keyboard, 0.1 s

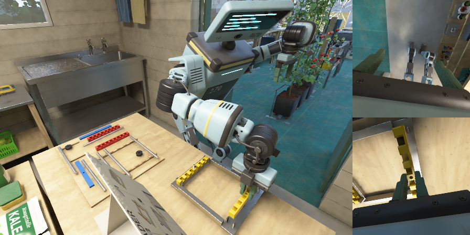R 214 511 382, -1 100 -1, 71 0 -71, 17. L 540 322 926, 0 100 0, -81 0 -59, 110. Base. Camera 597, -1 51 86, 100 2 0

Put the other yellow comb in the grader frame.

R> f3 x9
